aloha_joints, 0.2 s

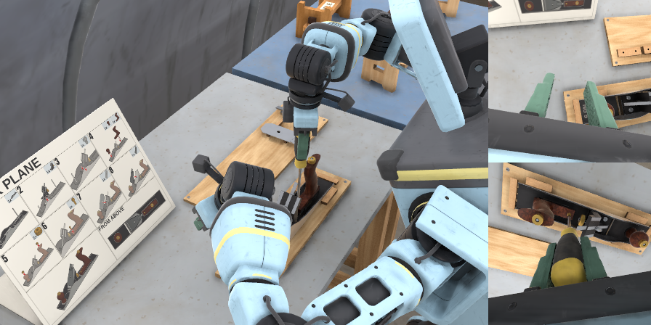R joints 128 9 -79 98 -77 100 -120, 412 28 203, 0 1 -100, -51 86 0, 29. L joints 135 77 -95 133 -100 68 39, 469 294 180, 54 -20 -82, -34 -94 1, 41. Torso joints 407. Base. Camera -51 990 1025, 42 -65 -63, -84 -54 0
[2.355, 1.352, -1.663, 2.314, -1.737, 1.186, 0.677, 0.37, 2.231, 0.156, -1.386, 1.714, -1.350, 1.745, -2.087, 0.26, 0.407, 0.000, 0.000, 0.000]

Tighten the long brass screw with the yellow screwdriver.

[2.355, 1.351, -1.663, 2.314, -1.737, 1.186, 0.677, 0.37, 2.225, 0.152, -1.391, 1.710, -1.350, 1.746, -2.092, 0.00, 0.407, 0.000, 0.000, 0.000]
